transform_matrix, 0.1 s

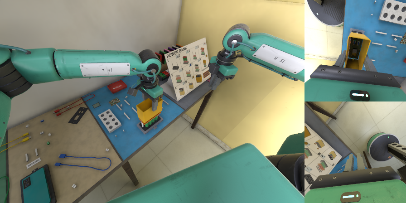R 437 -437 212, 0 0 -100, -99 14 0, 11. L 475 -139 154, 0 0 -100, 93 37 0, 54. Base. Camera 130 -29 559, 65 -23 -73, -33 -94 0
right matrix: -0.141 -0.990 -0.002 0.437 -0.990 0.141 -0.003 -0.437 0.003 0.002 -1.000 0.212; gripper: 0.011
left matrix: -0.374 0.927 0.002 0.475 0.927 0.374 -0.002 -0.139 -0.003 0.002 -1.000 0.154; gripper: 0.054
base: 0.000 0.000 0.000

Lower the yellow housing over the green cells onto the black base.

right matrix: -0.141 -0.990 -0.002 0.437 -0.990 0.141 -0.003 -0.437 0.004 0.002 -1.000 0.212
left matrix: -0.374 0.927 0.002 0.475 0.927 0.374 -0.001 -0.139 -0.002 0.002 -1.000 0.145; gripper: 0.048
